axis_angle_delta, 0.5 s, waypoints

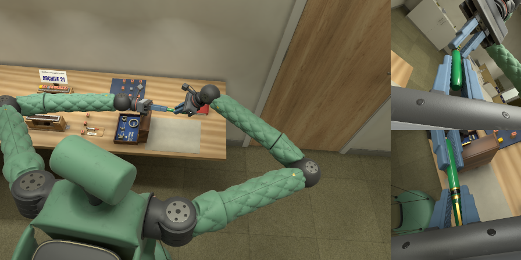R 640 -128 303, 0 68 -73, 100 1 0, 15. L 639 -68 294, 1 -100 1, -75 0 66, 15. Camera -223 -296 1482, 55 4 -84, 17 -98 6

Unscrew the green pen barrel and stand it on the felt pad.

right position: 0.1 0.0 0.1; rotation: -0.32 -0.81 -0.49 0.2; gripper: 0.0
left position: -0.1 0.1 0.0; rotation: 0.00 1.00 -0.01 63.6; gripper: 0.0
